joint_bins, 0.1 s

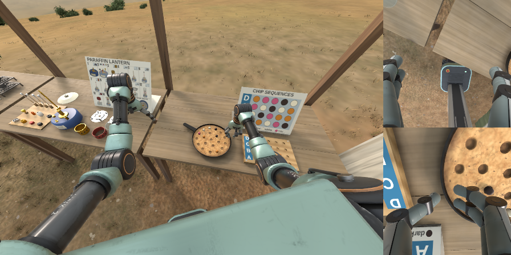R joints 23 20 71 18 -95 -72, 531 -390 85, 0 0 -100, 41 91 0, 19, tips 0 -19 145, 12 18 147, -12 17 146. L joints 48 -10 65 -8 -114 95, 628 151 267, 0 0 -100, 0 -100 0, 126, tips 0 75 145, 12 -74 147, -12 -74 147. Torso joints 859. Base. Camera 128 -19 793, 59 -14 -79, -23 -97 0

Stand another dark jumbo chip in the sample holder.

135 119 118 119 131 129 39 128 128 128 128 128 128 128 128 128 128 128 128 128 128 128 255 128 128 128 128 128 128 128 128 128 128 128 128 128
